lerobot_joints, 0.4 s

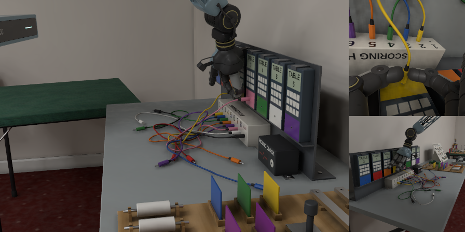R joints 26 69 47 89 -43 31 -78, 834 154 113, 14 36 -92, -32 90 30, 5, tips 0 -17 158, 30 103 173, 0 11 159, -30 104 173. Torso joints 628. Base. Camera 705 -1193 411, -5 96 -27, 100 4 -3
{"j1.pos": 25.6, "j2.pos": 68.7, "j3.pos": 46.7, "j4.pos": 88.7, "j5.pos": -42.7, "j6.pos": 31.2, "j7.pos": -77.5, "grip.pos": 3, "thumb_x.pos": 0.0, "thumb_y.pos": -16.9, "thumb_z.pos": 158.1, "index_x.pos": 30.3, "index_y.pos": 103.1, "index_z.pos": 173.4, "middle_x.pos": 0.0, "middle_y.pos": 11.1, "middle_z.pos": 159.4, "ring_x.pos": -30.3, "ring_y.pos": 104.0, "ring_z.pos": 172.8, "t1.pos": 628.3, "forward.pos": 0.0, "left.pos": 0.0, "turn_left.pos": 0.0}

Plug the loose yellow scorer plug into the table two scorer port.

{"j1.pos": 25.4, "j2.pos": 68.9, "j3.pos": 46.9, "j4.pos": 88.2, "j5.pos": -42.6, "j6.pos": 31.5, "j7.pos": -77.8, "grip.pos": 7, "thumb_x.pos": 0.0, "thumb_y.pos": -20.7, "thumb_z.pos": 158.0, "index_x.pos": 30.3, "index_y.pos": 105.4, "index_z.pos": 172.7, "middle_x.pos": 0.0, "middle_y.pos": 16.0, "middle_z.pos": 159.4, "ring_x.pos": -30.3, "ring_y.pos": 107.1, "ring_z.pos": 171.1, "t1.pos": 628.3, "forward.pos": 0.0, "left.pos": 0.0, "turn_left.pos": 0.0}
